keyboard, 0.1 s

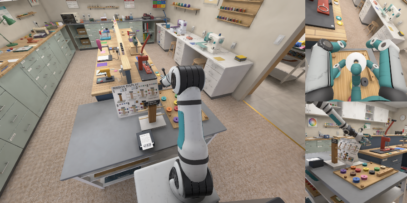R 149 584 866, 22 49 84, 83 36 -43, 57, tips 0 -53 147, 50 -17 147, 19 30 148, 12 -17 94, -33 -11 148. Base. Camera 844, 0 71 70, 100 0 0

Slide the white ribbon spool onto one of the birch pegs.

> a16 r12 s12 q1 l3 x15
